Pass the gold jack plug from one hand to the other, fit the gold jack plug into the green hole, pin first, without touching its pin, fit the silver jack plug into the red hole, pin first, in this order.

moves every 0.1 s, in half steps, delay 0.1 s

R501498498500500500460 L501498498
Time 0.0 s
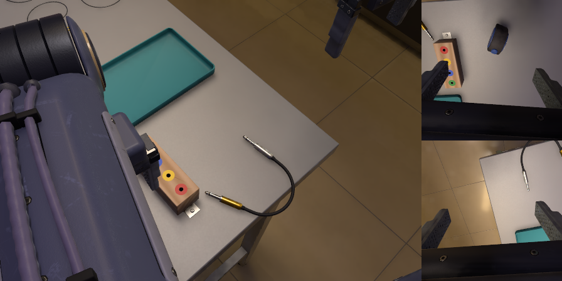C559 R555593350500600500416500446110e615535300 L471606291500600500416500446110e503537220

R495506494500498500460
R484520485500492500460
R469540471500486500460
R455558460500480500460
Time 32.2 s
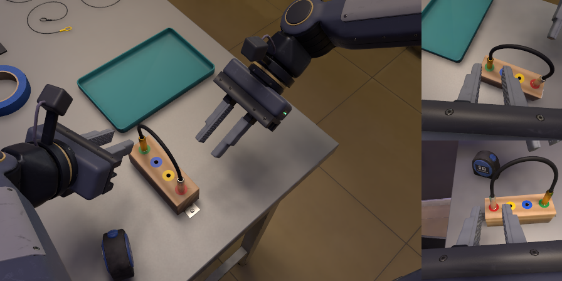C559 R501628325438555445434500575026e593551322 L469624325539566565585500448025e489546235

hold
hold
hold
hold
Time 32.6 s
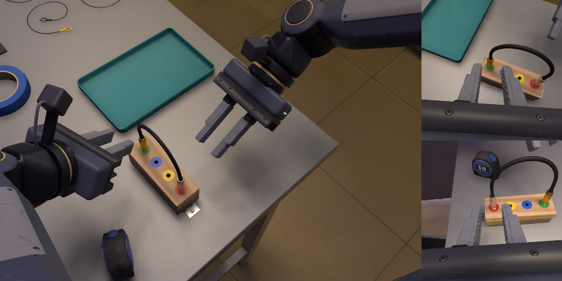C559 R501628325438555445434500575026e593551322 L469624325539566565585500448025e489546235

done
